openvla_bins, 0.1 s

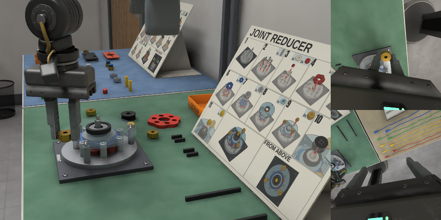R -11 -78 299, -1 94 34, 16 34 -93, 110. L -182 41 726, 0 94 34, -99 -6 14, 27. Base. Camera 398, 1 -94 -34

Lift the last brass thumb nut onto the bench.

128 128 128 128 128 128 255 125 135 123 128 160 140 0 128 128 128
